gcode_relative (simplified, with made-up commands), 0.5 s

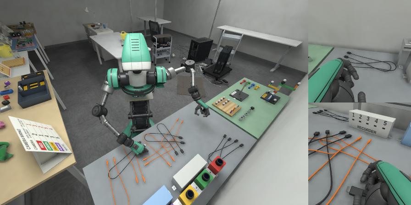R 538 11 784, -34 36 -87, 73 69 -1, 17, tips 17 24 106, 17 69 108, 6 43 74, -10 40 66, -22 39 60. L 441 470 992, 45 -21 -87, -44 -90 -1, 17, tips 17 -25 106, 17 -70 108, 6 -44 74, -10 -40 66, -21 -39 60. Base. Camera 1055 1 1748, -73 11 -68, 13 99 2

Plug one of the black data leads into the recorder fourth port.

T1 G91 G1 X3.4 Y3.0 Z-6.4 A0.0 B0.0 C0.0 S17.1
T2 G91 G1 X0.0 Y0.0 Z0.0 A0.0 B0.0 C0.0 S17.6
